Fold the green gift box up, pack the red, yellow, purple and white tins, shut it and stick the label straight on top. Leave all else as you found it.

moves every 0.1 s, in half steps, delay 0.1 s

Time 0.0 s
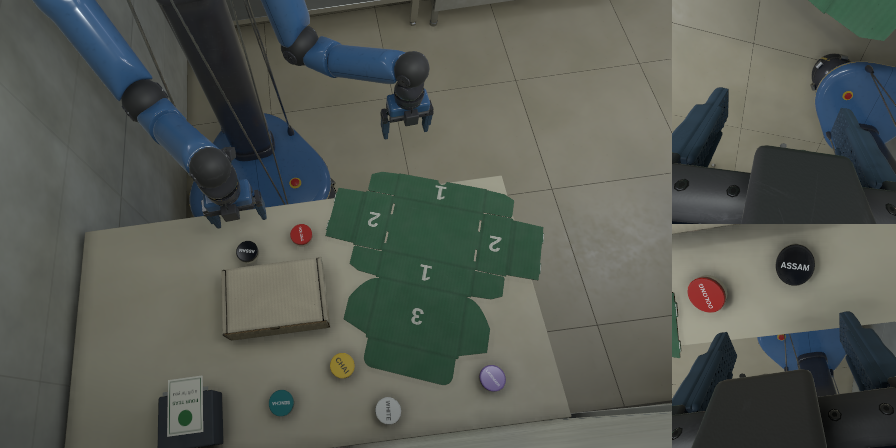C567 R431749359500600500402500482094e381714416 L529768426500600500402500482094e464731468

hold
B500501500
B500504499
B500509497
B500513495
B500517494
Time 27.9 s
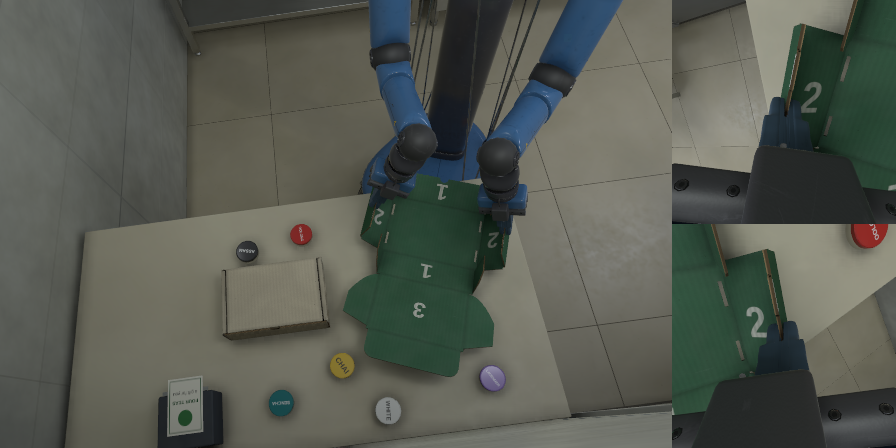C567 R508761372465593487408469524002e519730455 L581761354524593472408531524002e610730433

R529482490497500484500 L470482506505500515500
R509496496 L489496501502500508500
R480512505497500490500 L522512494502500508500
R452526512495500485500 L548526488503500514500
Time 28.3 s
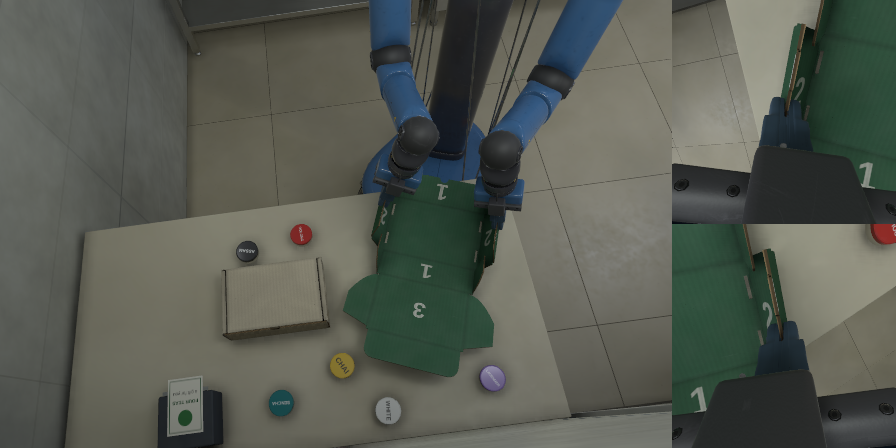C567 R512757371473595485406477524002e519730453 L577757354516595474406523524002e609730431

R446536513495500476500 L554536487507498523500
R454536511492500470500 L548536488508498530538
R474522506494500478500 L528522493506500522500
R492508502 L507508496
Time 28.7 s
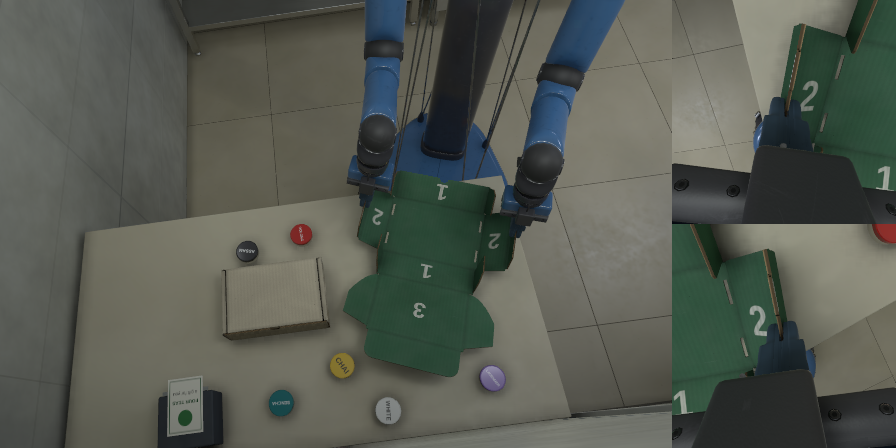C567 R501764374490598481403495525002e515731460 L588764352500598479403505525002e616731435

hold
hold
L500500500
hold
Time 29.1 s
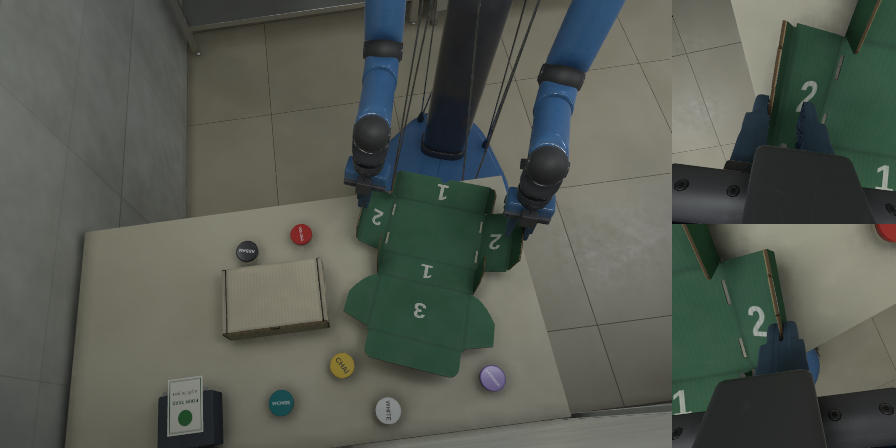C567 R501764374492598480403497525002e515731461 L588764351498598479403504525035e616731435

hold
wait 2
L501494502
L502462508
L500434518497502499520
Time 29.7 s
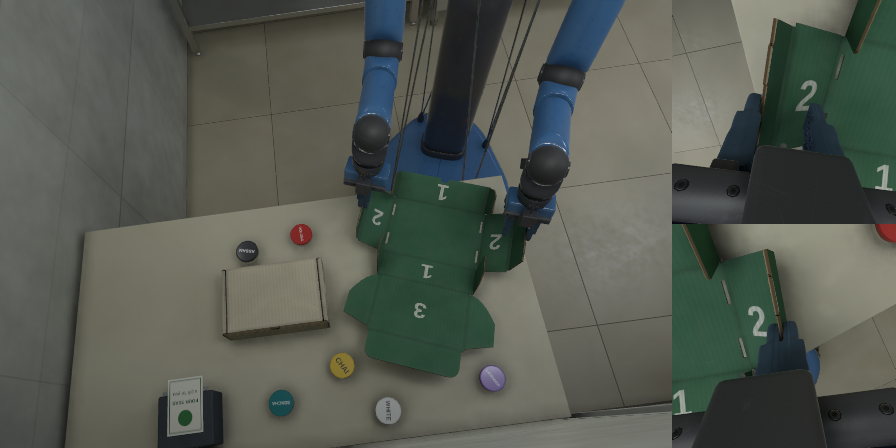C567 R501764374492598480403497525002e515731461 L588764352498598479403503525040e616731435

L487448537486520494500
L476480556473540486500
L471492563470550484500
L470494566471554481500
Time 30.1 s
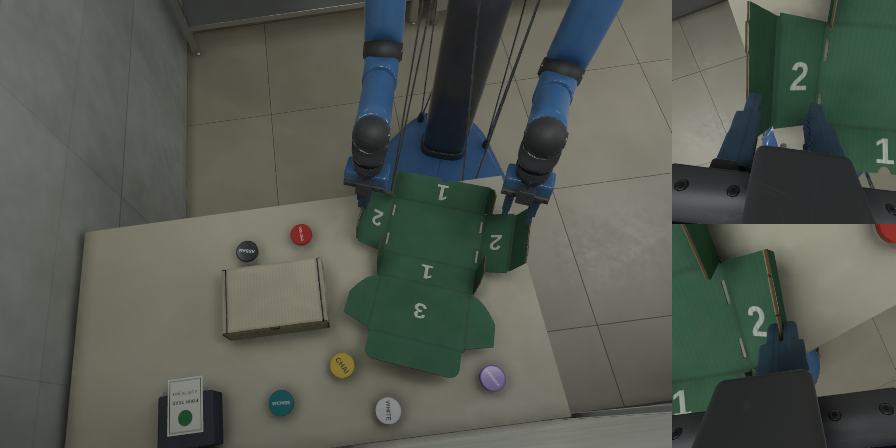C567 R501765374492598480403497525002e515731461 L585754359499595469409512539047e619732443

L467500565474558479500
L465508561477560476500
L464520558478562473500
L464528553480562472500
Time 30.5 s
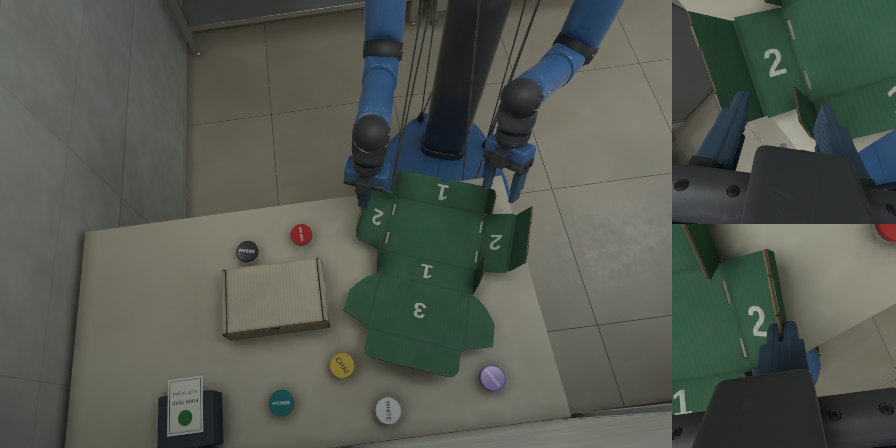C567 R501764374492598480403497525002e515731461 L578754374496587451437537569060e630731458

L464538549481562469500
L462546545482564467500
L461548543479564466500
L466546539479560470500
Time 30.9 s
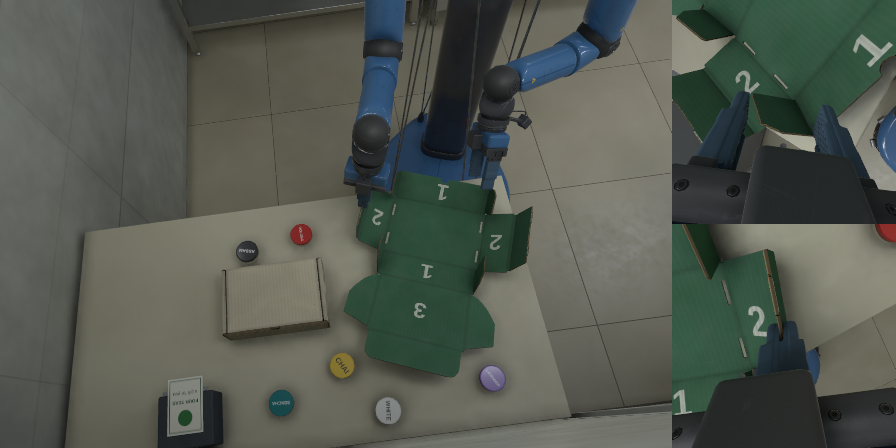C567 R501764374492598480403497525002e515731461 L569762385490580441487558580060e642729461

L478528524487536482500
L494508510497512495500
hold
hold
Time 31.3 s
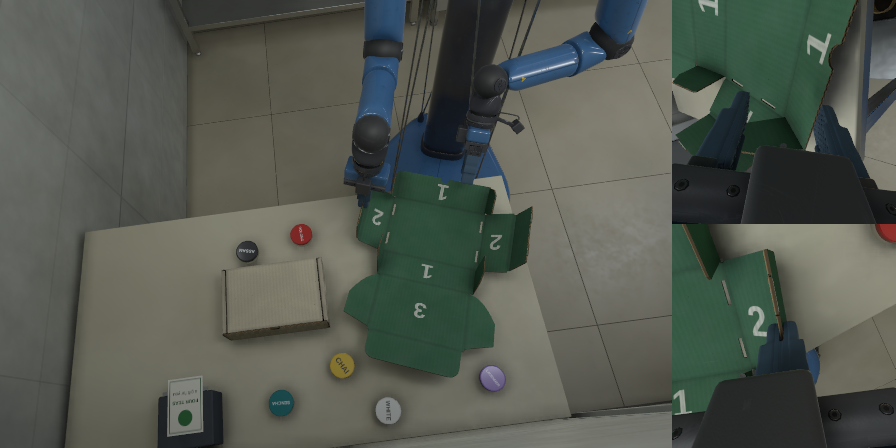C567 R501764374492598480403497525002e515731461 L564768391484575436519566573060e648728459

L501526493498498501500
L500552487494498501500
L497548481
L496534478
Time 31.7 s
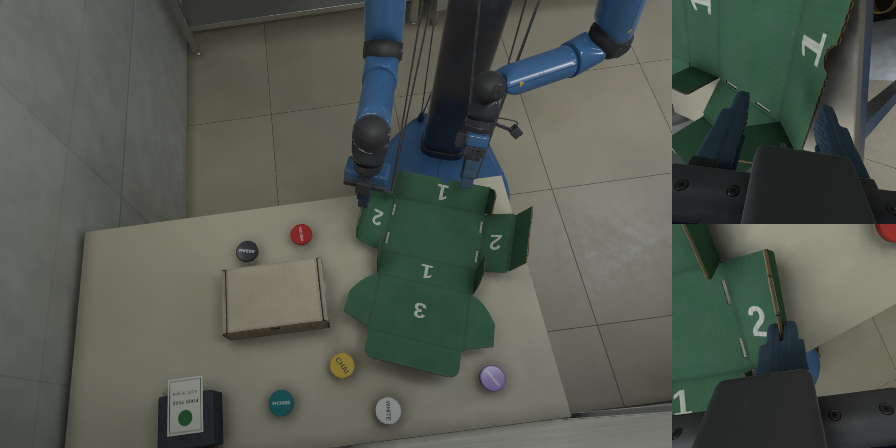C567 R501764374492598480403497525002e515731461 L565774389484574435518567572060e647728459

L497518486
hold
L500498500
L500498500500500500460
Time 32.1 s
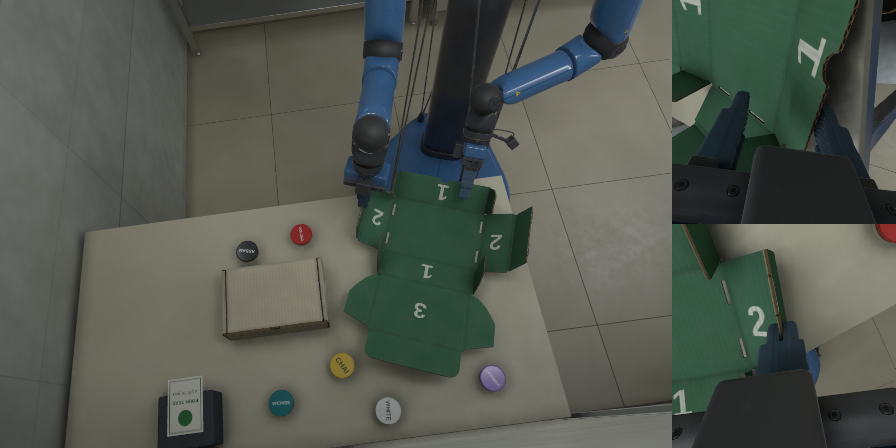C567 R501764374492598480403497525002e515731461 L564779386484574434518568571060e645728460

L500500500500500500460
L500500500500500500460
L500500500500500500460
L500498500500500500463
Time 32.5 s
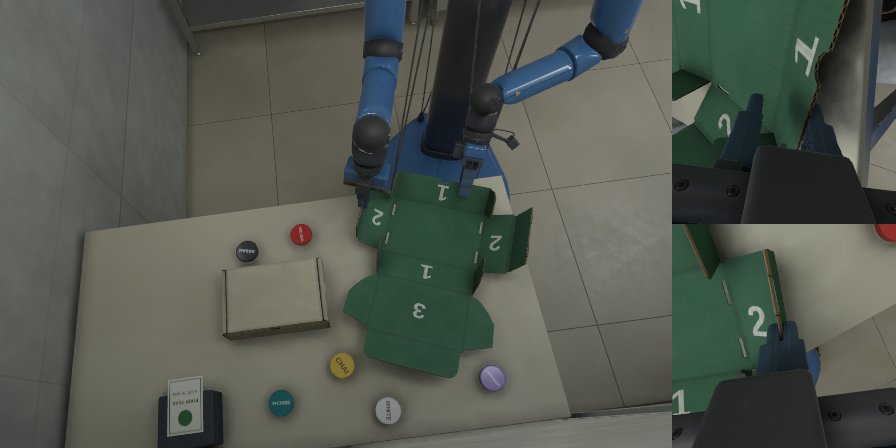C567 R501764374492598480403497525002e515731461 L564779386484574434518567572030e645729460

hold
hold
hold
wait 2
R501500502500498500538 L497498495516500497500
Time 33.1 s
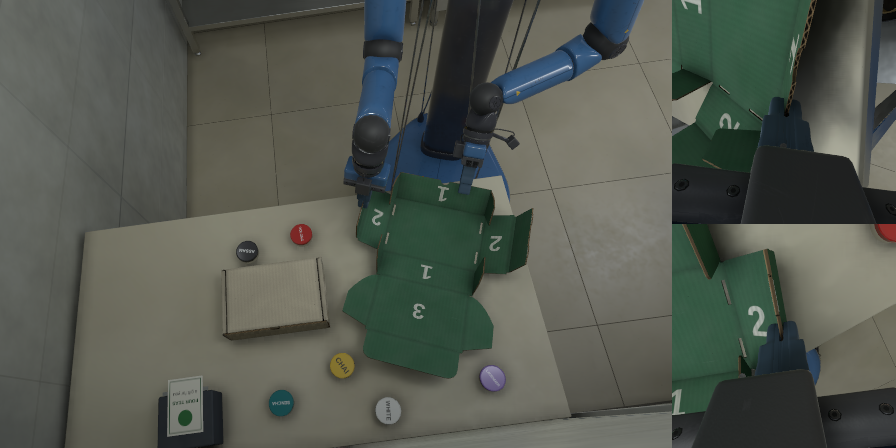C567 R501764374492598481403497525002e515731461 L564779386484574434519568571003e645728460

L497494490532500493500
L496492487539498492500
R500494500 L495494485539498492500
R503462505 L496496487538500491500
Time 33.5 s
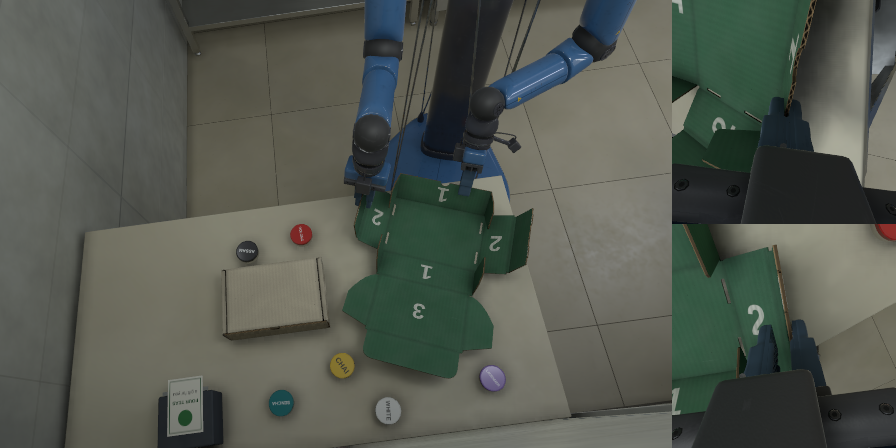C567 R501764374492598480403497525023e515731461 L563777384487585449521553582003e637730459

R507434505501494502540 L497496486538500491500
R512454483503470505540 L497498486539500492500
R515488457504446507540 L497498486539498492500
R515504444506434508500 L497500486539498492500
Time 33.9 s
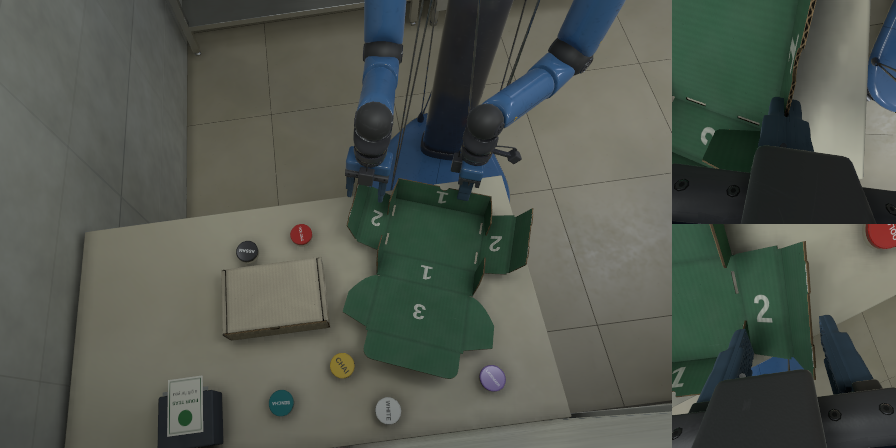C567 R502755374492598480401495515068e515731457 L563776381494596474524526593003e623732450

R514506442507432510500 L497504486536500491500
R515504444505434511500 L498508492522500496500
R516504446504434509500 L499514498
R517506447506432508500 L501514502
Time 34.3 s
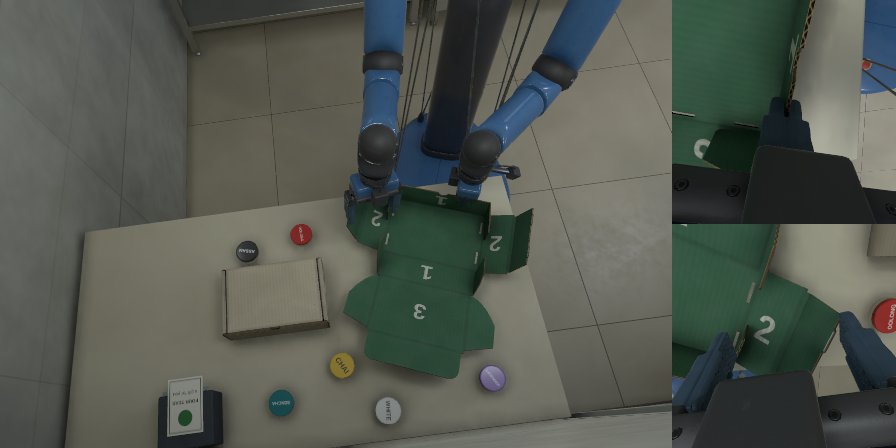C567 R506756361495598481407488464094e515728446 L562775378500600498525502597003e613732439

R515512448508434507500
R512526456512434505500
R510540466518434505500
R508550476521436503500
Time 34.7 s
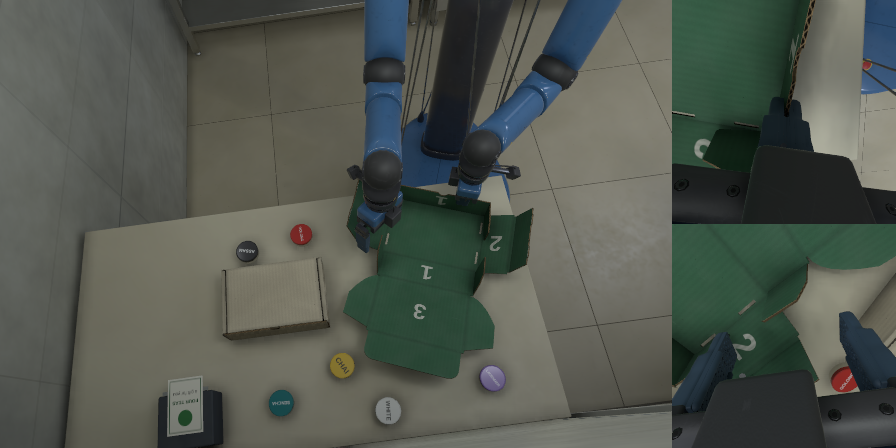C567 R509759350498599486438488422094e514724435 L562775378500600497525503597003e613732439

R506554486520442499500
R502558495513464498500
R499558498
R500538500
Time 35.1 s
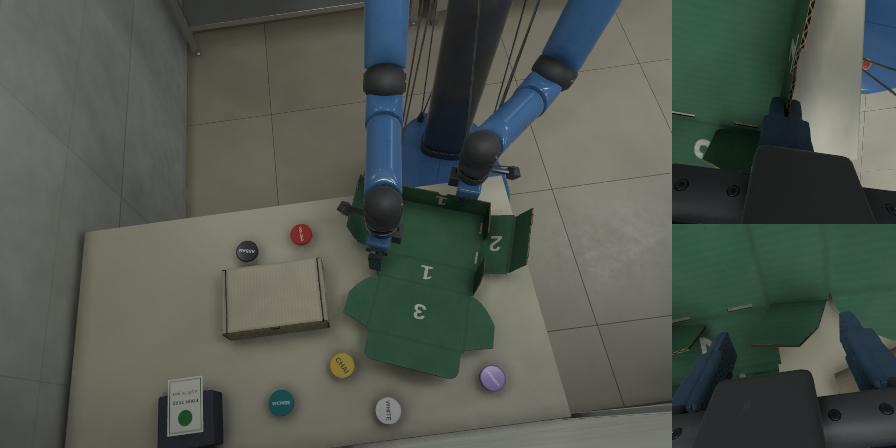C567 R511771347500600500475500403094e514719426 L562775378500600497525503597003e613732439

R500512500498500501500
hold
hold
hold
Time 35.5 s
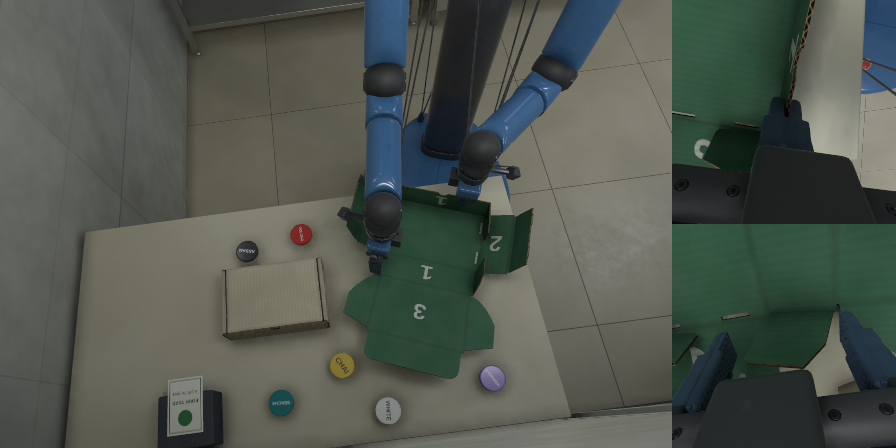C567 R510776347500600500475500403094e514719427 L562775378500600497525503597003e613732439

hold
hold
R500500496
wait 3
R502498513
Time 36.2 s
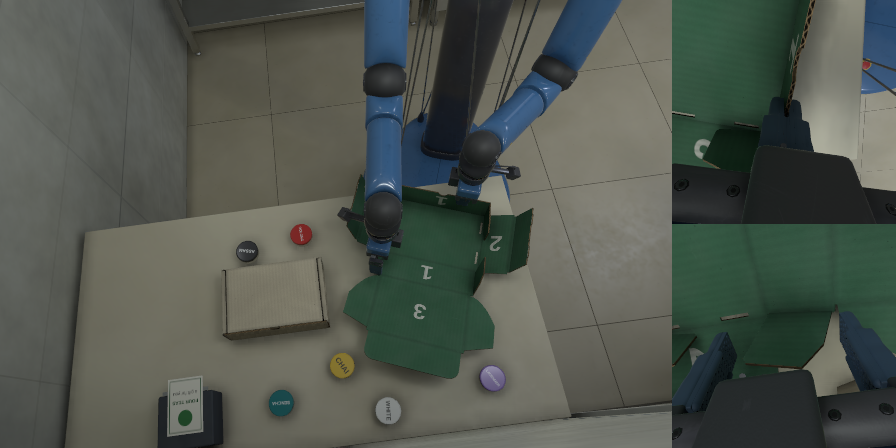C567 R511776347500600500475500403094e514719427 L562775378500600497525503597003e613732439

R506494526
R508488530
R508480525502500499486
R507482523
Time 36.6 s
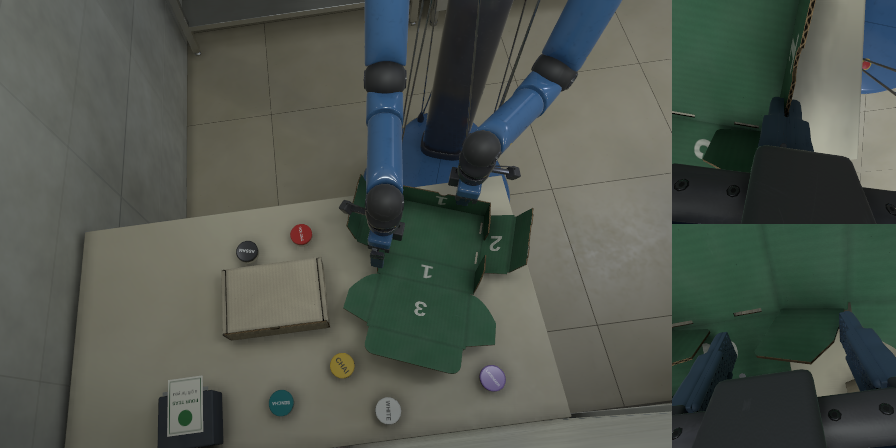C567 R512774351500600499475499403094e515722431 L562775378500600497525503597003e613732439

R504486522
R506490526
R509494531
R509500536506500499500
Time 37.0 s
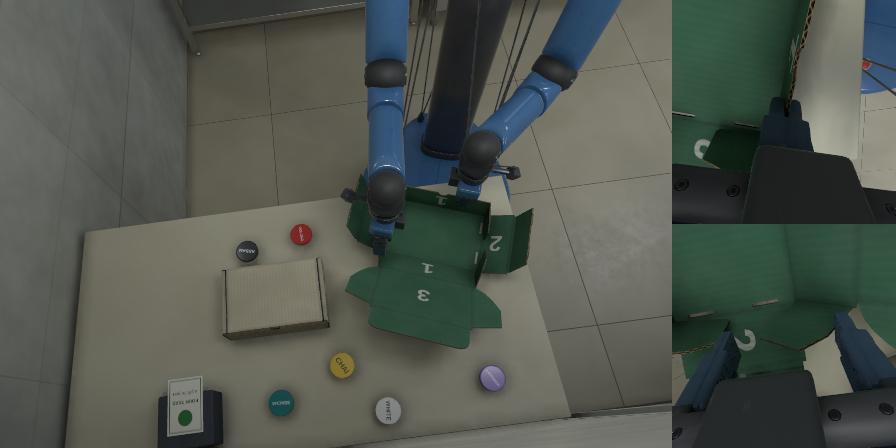C567 R513770356500600499475499403080e515724435 L562775378500600497525503597003e613732439

R509504538
R509508538506500499500
R509512538
R508514534
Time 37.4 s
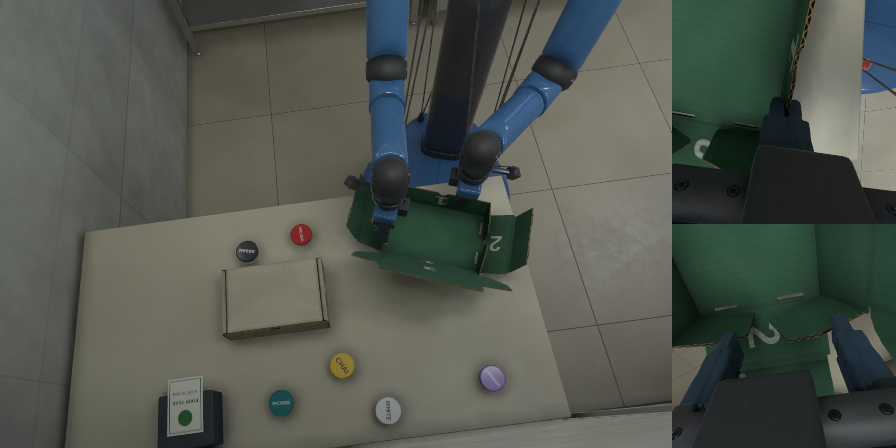C567 R515769363500600500475500403080e516726441 L562775378500600497525503597003e613732439

R508516530505500497500
R506516522
R503514514
R501512506
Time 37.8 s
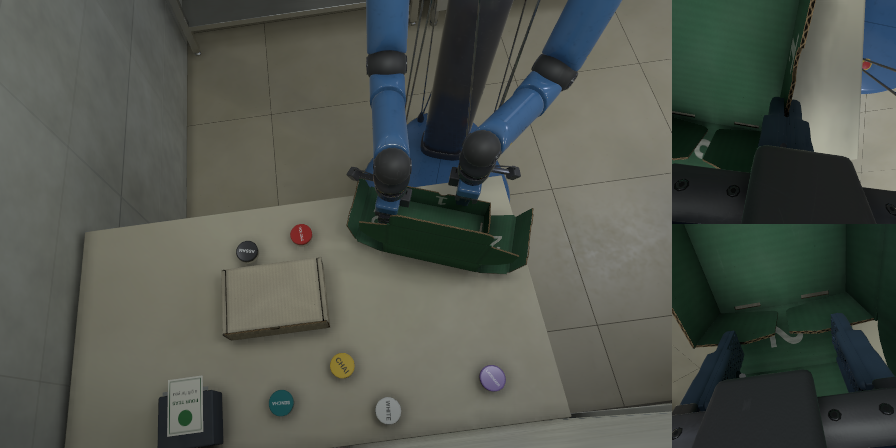C567 R516771369501600501475501403080e516728447 L562775378500600497525503597003e613732439

hold
hold
L501514502503498501527
hold
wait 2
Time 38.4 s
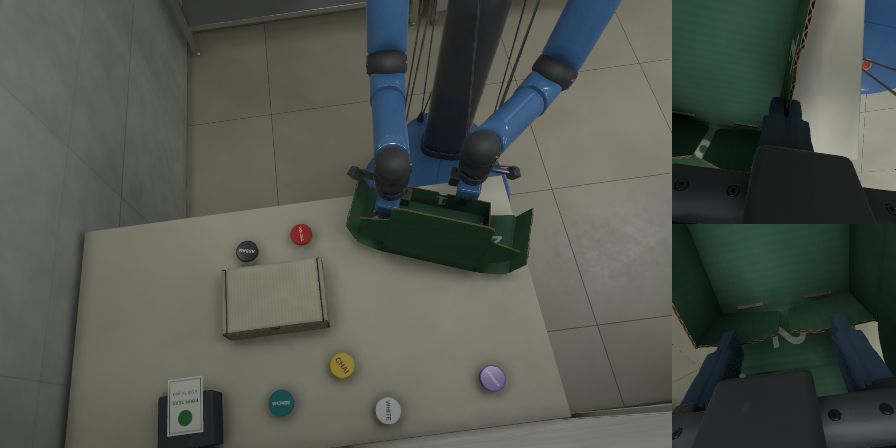C567 R516771370501600501475501403080e516728447 L562775378500600497525503597003e613732439

hold
hold
L499500498
hold
hold
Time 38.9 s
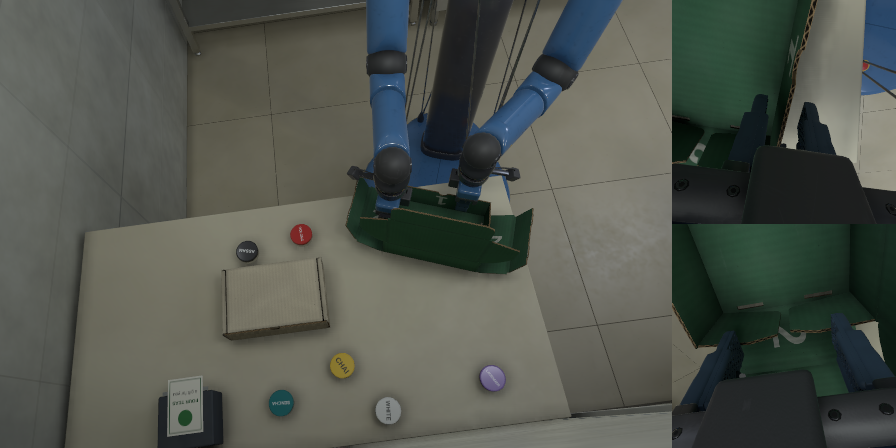C567 R516771370501600501475501403080e516728447 L562777379499600498524502597030e614732439

hold
L496472497495492512500
L490422494482478536500
L505400482479462548497
L538414464485448547500
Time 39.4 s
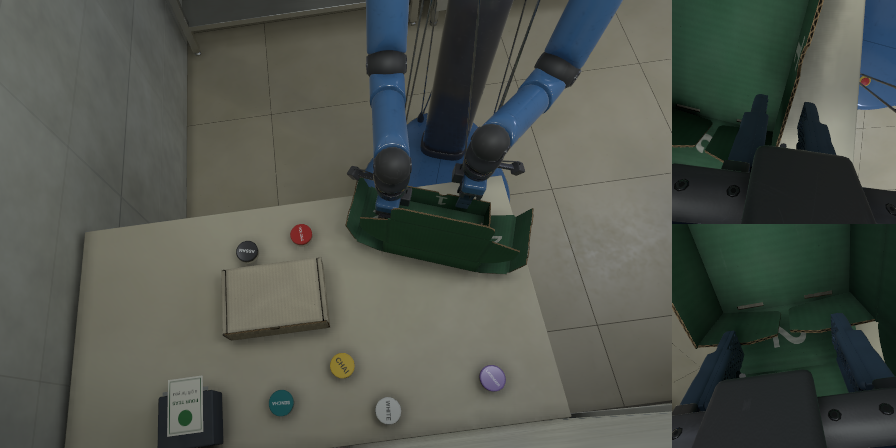C567 R516771370501600501475501403080e516728447 L561769378487599491516511598030e617732443

L565442446493438541500
L584470435502432537500
L595486431506432535500
L597490430506432535500
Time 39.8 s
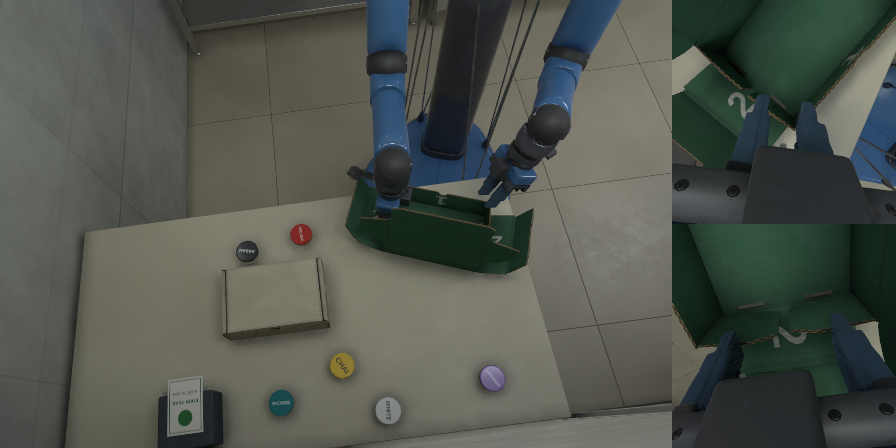C567 R516771370501600501475501403080e516728447 L574755367464590474466514593027e623732451

L599492429506432535500
L599492429506434535500
L590510429509438536500
L573540431518444538500
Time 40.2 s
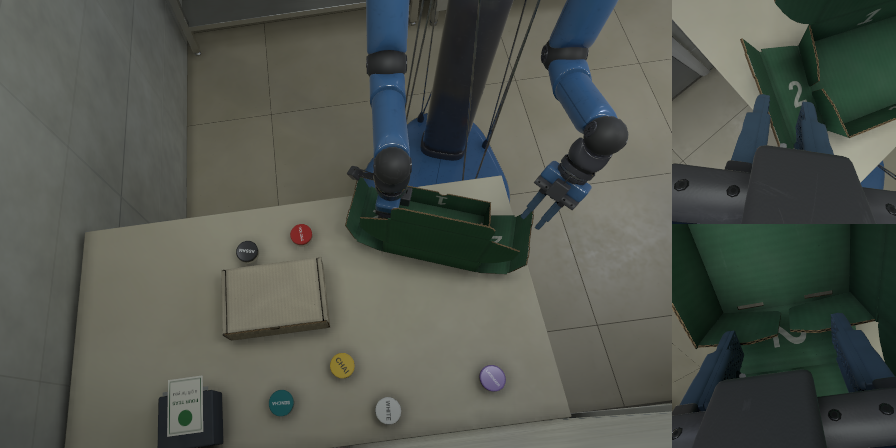C567 R516771370501600501475501403080e516728447 L596752352458580458424494564027e621732452

L544572440528452540520
L509596455535462541500
L474586479533476544500
L444544503524490549500
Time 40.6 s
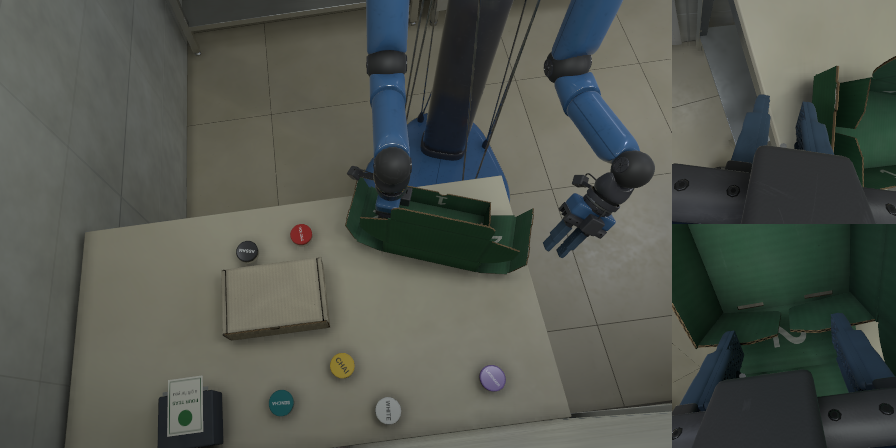C567 R516771370501600501475501403080e516728447 L606767340450575457413459529027e622732443

L422514518517498548500
L413504522512500543500
L419500522507500528500
L435494516501500502500
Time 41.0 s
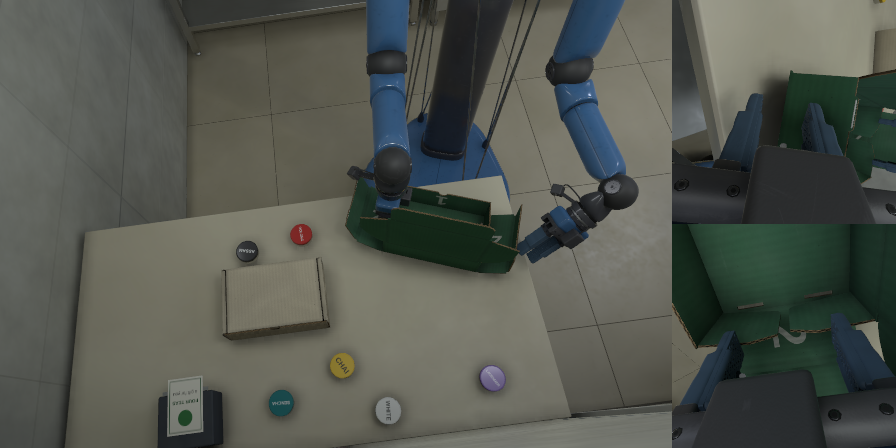C567 R516771370501600501475501403080e516728447 L591772342427559464433428517045e622732442

L444490514496500478500
L446492513490502461500
L444498514486502449500
L444504514487500446500
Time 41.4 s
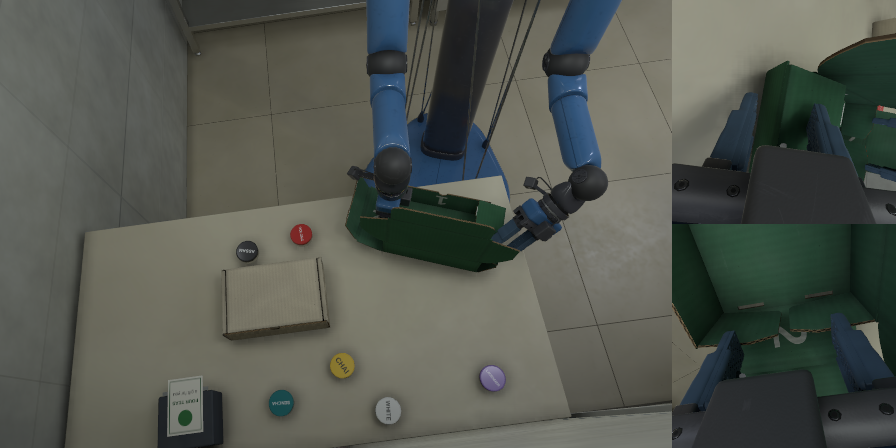C567 R516771370501600502475502403080e516728447 L577770345435566462425437519047e621732447

L456510510488500448500
L471516505487502451500
L485514501491502462500
L495508498496500482500
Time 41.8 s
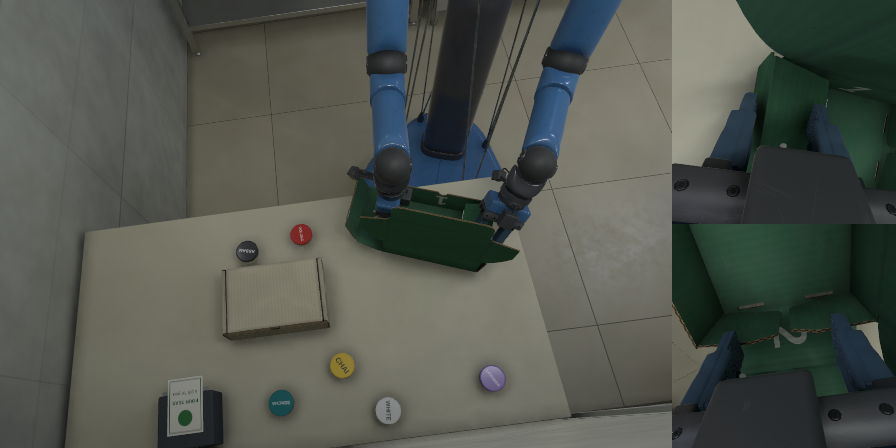C567 R516771370501600502475502403080e516728447 L568772348465582454407473524047e621732447

hold
hold
L502514499497500479494
L504524498492500461476
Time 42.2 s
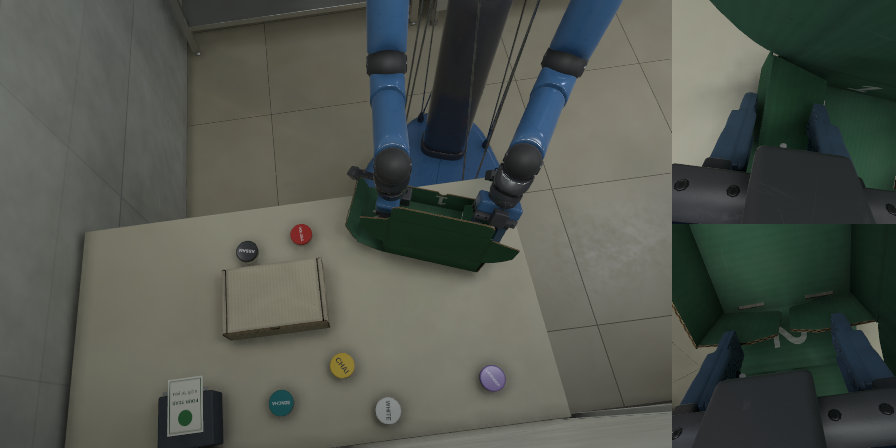C567 R516771370501600502475502403080e516728447 L567772348471583452405481524047e620732446

L507526496493500472500
L513528496497500490490
L518528496499500498472
L512526497
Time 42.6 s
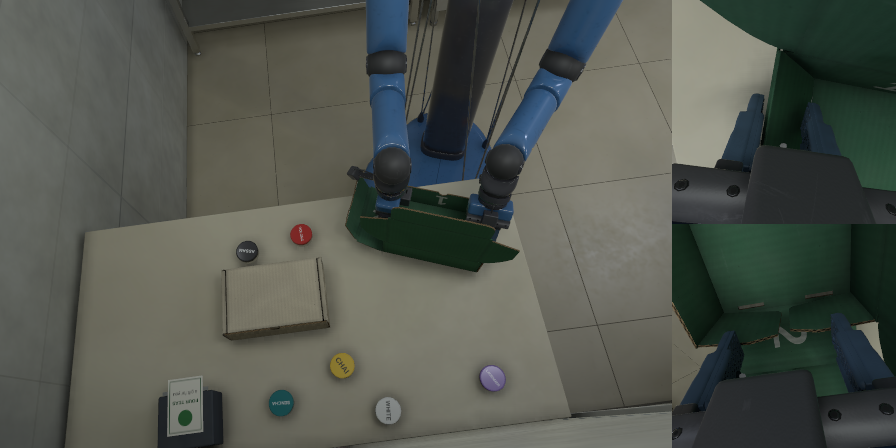C567 R516771370501600502475502403080e516728447 L569778348487585449403500524030e619732445

R499512503503500501500 L510530497
L507524496501500497478
hold
hold
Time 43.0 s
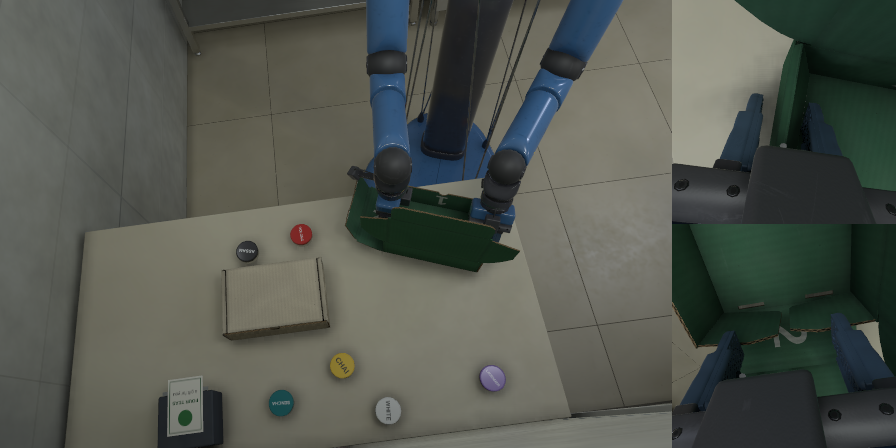C567 R517771370501600502475502403080e516728447 L570782347487585449403500525037e620732446

hold
L504504498
L502502499500500500500
R500506500499504498500
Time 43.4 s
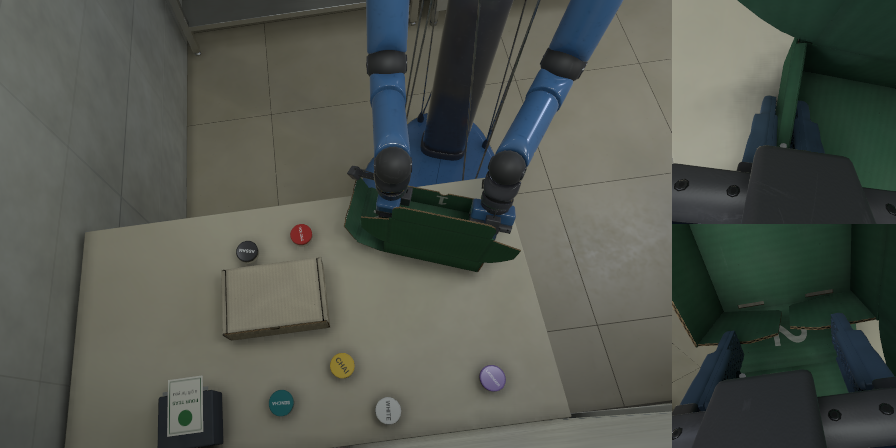C567 R517771370501600501475502403080e516728447 L571783347487585449403500525015e620732446

R500474496480518490500 L499502498
R496438491457536481460 L499502498499500498495
R478426495455548475460
R455438504464556473460 L500502500500500500504
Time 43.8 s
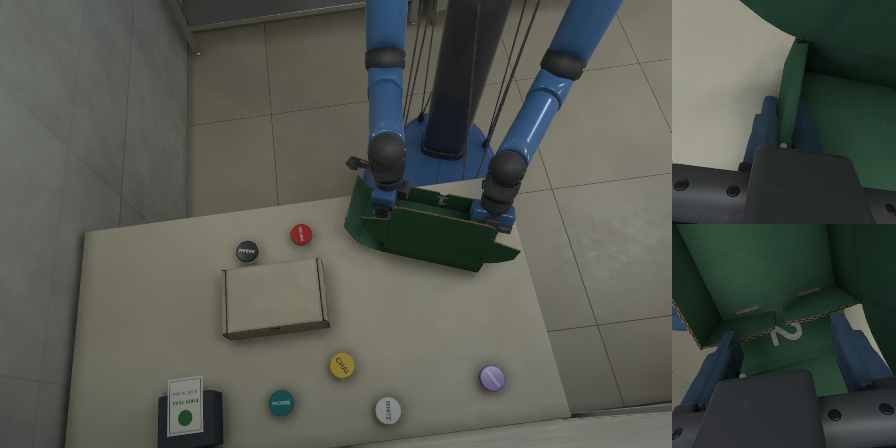C567 R516764369507599485461489408080e516730454 L571783347487585449403500525014e620732446

R436462509474562470500
R421482512480564468460
R416488514483564466500
R417490516485564465500
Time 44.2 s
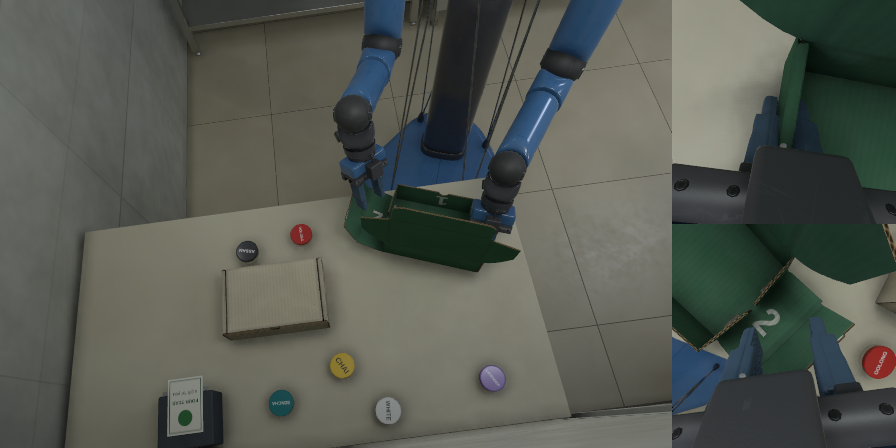C567 R503755371515589458422485439040e515732467 L571783347487585449403500525014e620732446

R418500515489564463500
R423514511491562460500
R441540498497556457500
R464566486503548452520
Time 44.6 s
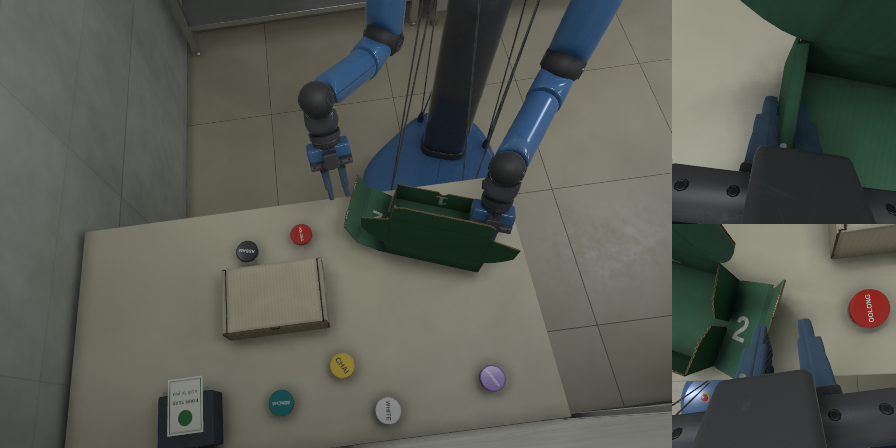C567 R485755374516580442402508485026e516732473 L571783347487585449403500525013e620732446

R485578478508542447500
R504574476508538447500
R536546478501522448500
R567516478491506449500
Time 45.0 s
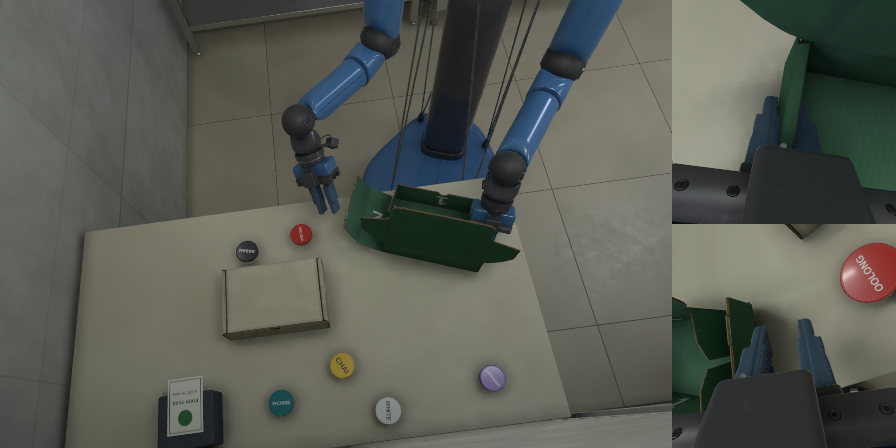C567 R481770370527574439413546518027e513732470 L571783347487585449403500525013e620732446

R583504479489500454500
R586502480491500462500
R572494483496500487500
R558488487503498510500
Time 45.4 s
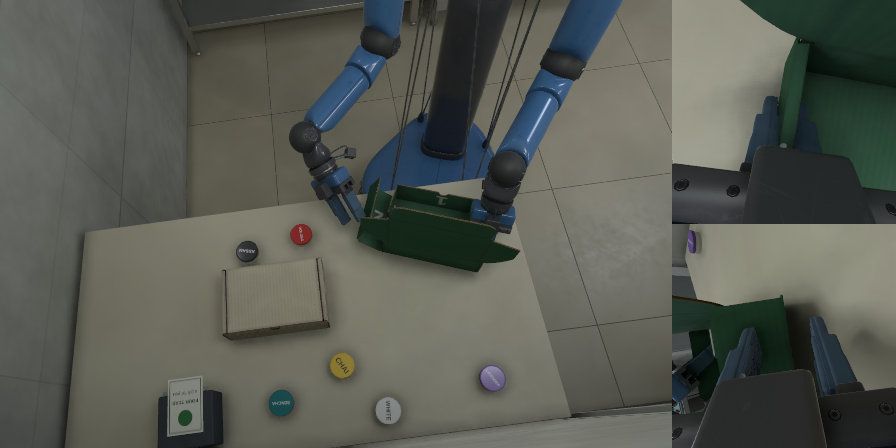C567 R497773365548557433436575517046e514732470 L571783347487585449403500525013e620732446

R555490489509498531500
R554494487512498548500
R554500487513500554500
R552506488513500554500
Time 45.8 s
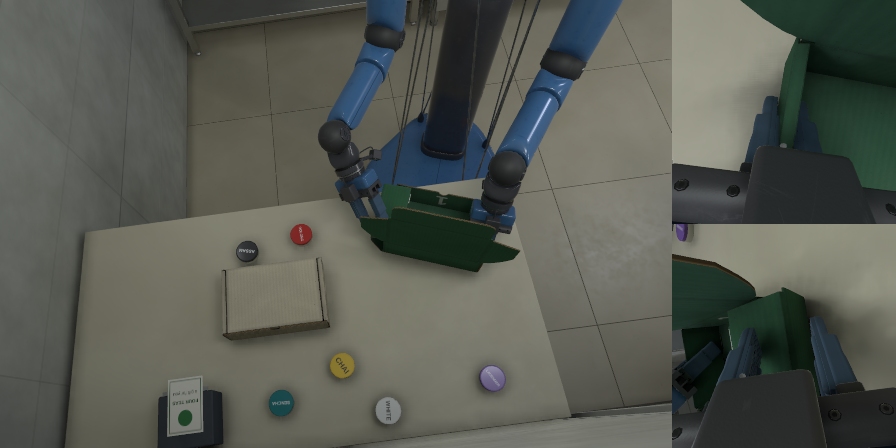C567 R510770362536569437422559520046e517732474 L571783347487585449403500525013e620732446

R536512491514498551500
R519514493511500546500
R507510496507500528500
hold
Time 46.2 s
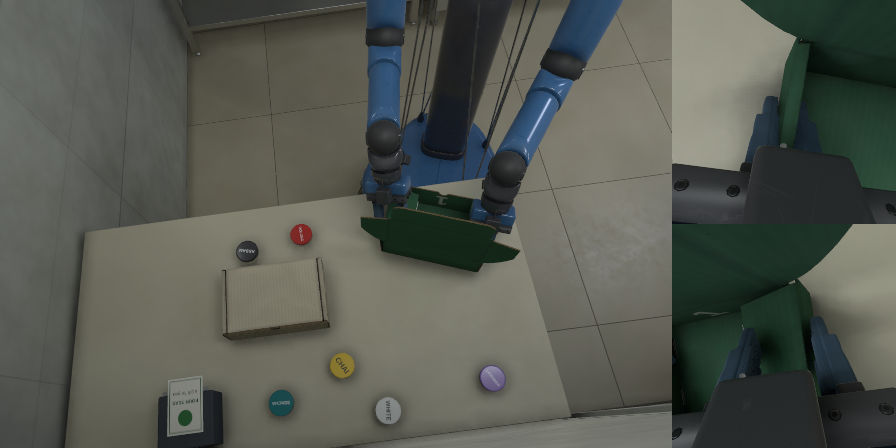C567 R518772360506582444406523524046e517732473 L571783347487585449403500525013e620732446

hold
R497512499505500520492
R496524500509500538476
R492526502507500528500
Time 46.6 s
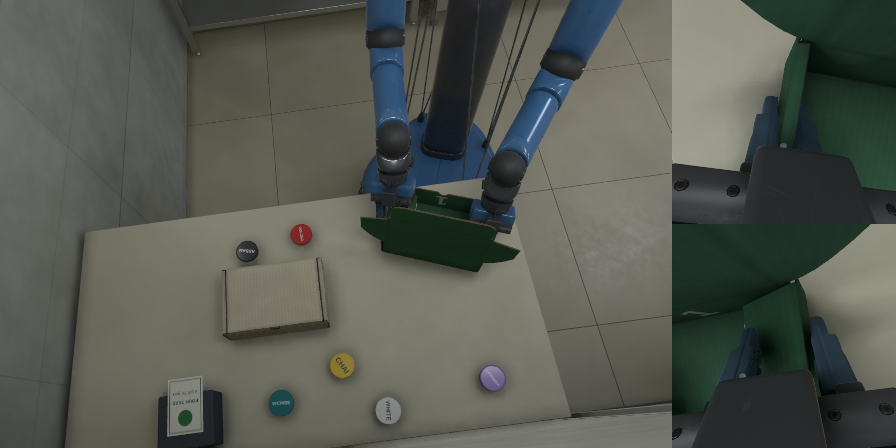C567 R518774360497584446404513525046e517732471 L571783347487585449403500525013e620732446

R486528503503500510469
R484526503
R489526505
R494532505
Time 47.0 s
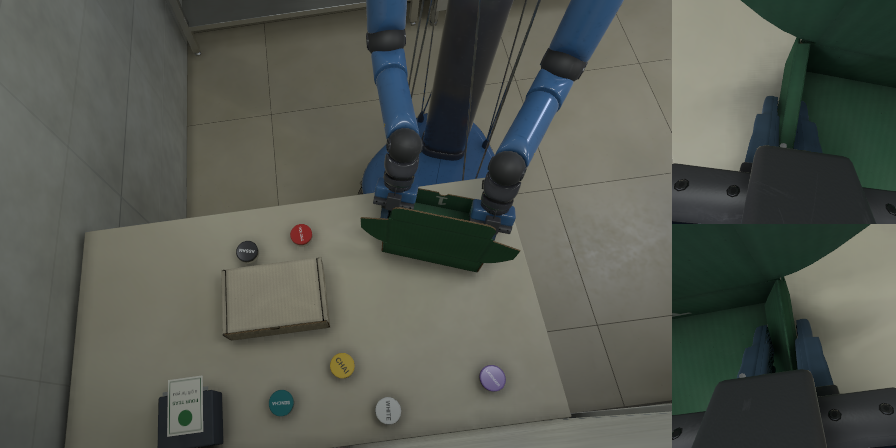C567 R516778360487584448403500525020e517732471 L571783347487585449403500525013e620732446

R495534504503500501491
R496524502503500501494
R498524501 L499502498
R497536499 L498512496
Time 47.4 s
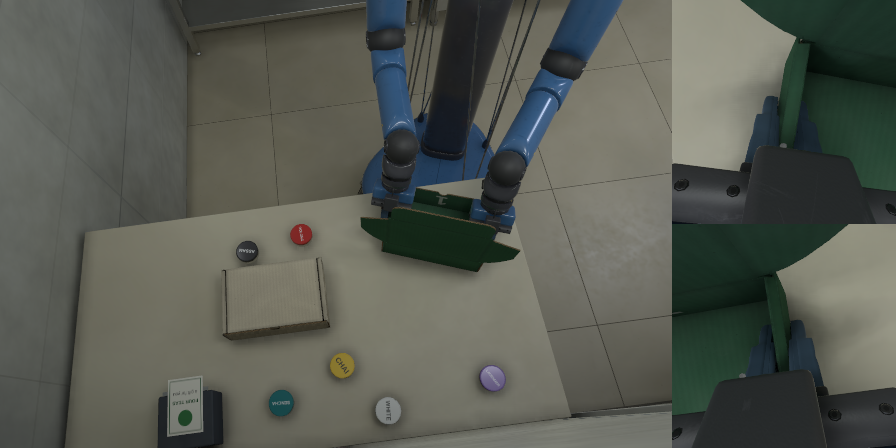C567 R515780361487584447403501525013e517732471 L571783347487585449403500525013e620732445

R496546497503500501495 L497526495
R498550496 L498536492
R497550495504500498500 L498544492
R499542494 L498544492
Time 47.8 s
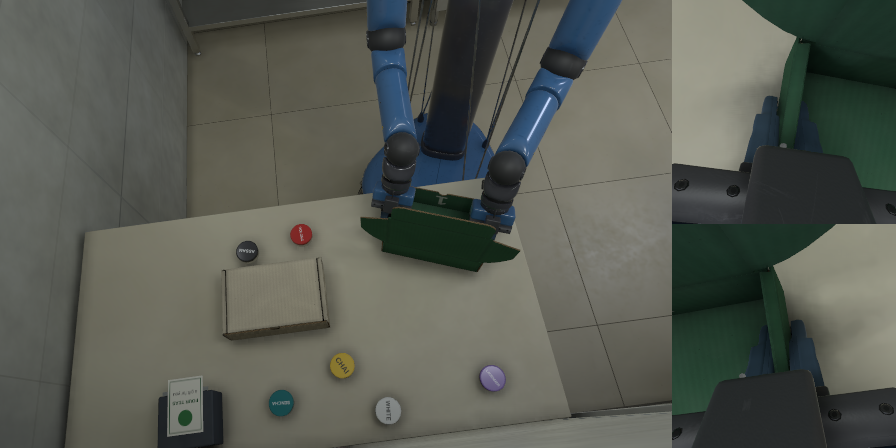C567 R515783361486584447403500525014e517732470 L571783347486584447403500525014e619732445

hold
hold
hold
hold
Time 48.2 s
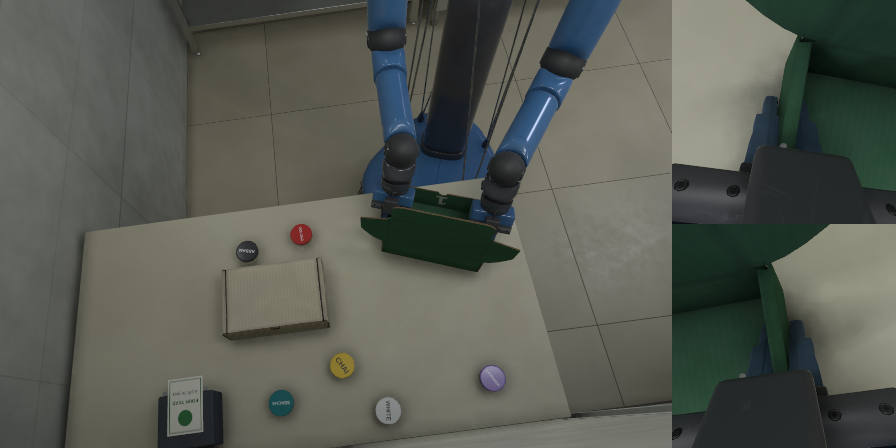C567 R515784361486584448403500525013e517732470 L571784347487584448403500525013e619732445

R498540492502500499510 L498540492504500498510
R496542491504500503505 L500540491502500495504
R494542492505498506500 L502542490501500493500
R493540490504498507500 L502542490501500493500
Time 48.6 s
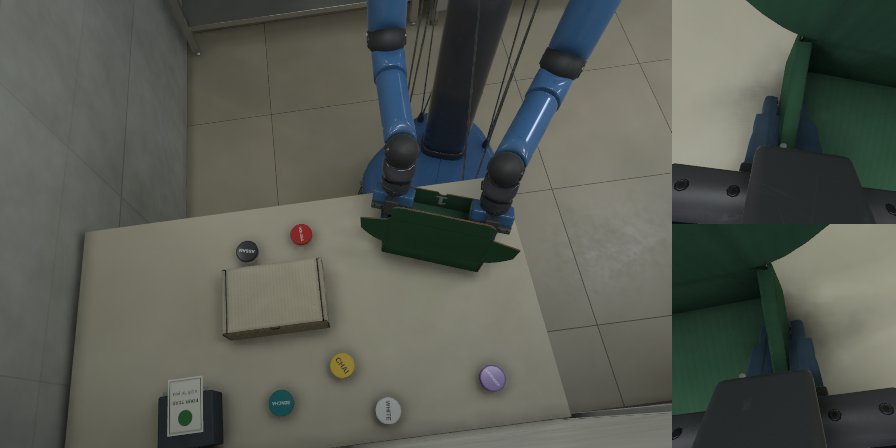C567 R515784361486584448403499525017e517732469 L571784347488584448403501525013e619732444

R493534490499500507500 L501536488497500495500
L500534487496498495500
hold
hold
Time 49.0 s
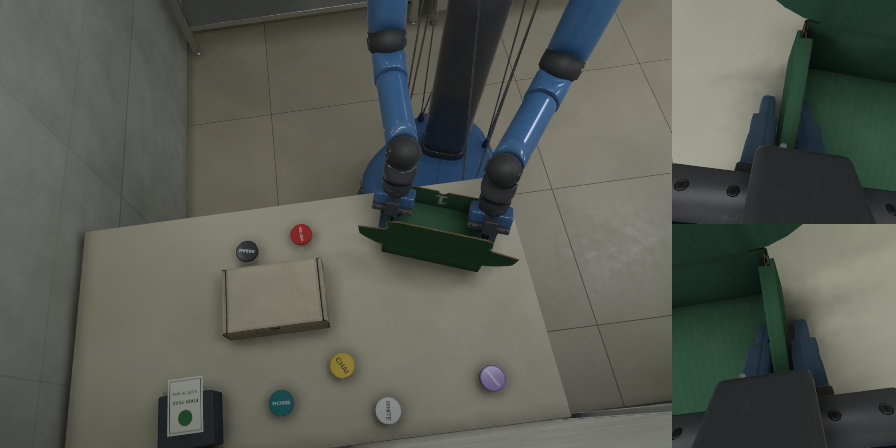C567 R515785361485585450403496523018e517732468 L571785347490586449403504525018e618732443

R492534488
hold
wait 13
R494520492496504502508 L500520491496498500509
R496506495496504500500 L499504494496498502500
